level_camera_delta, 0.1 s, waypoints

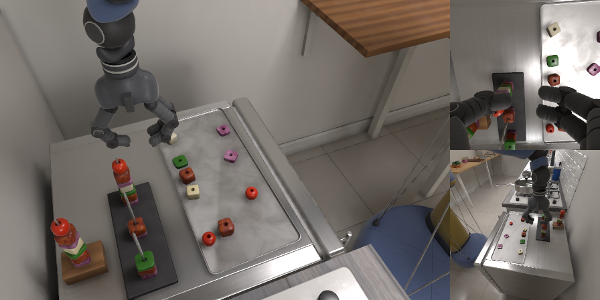R -182 539 514, -1 100 0, 96 1 27, 35, tips 0 -30 159, 15 28 160, -15 28 160. Camera 1548, -1 74 67, 100 1 0

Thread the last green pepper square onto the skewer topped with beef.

R524536528500499499501t500499500i500500500m500501500
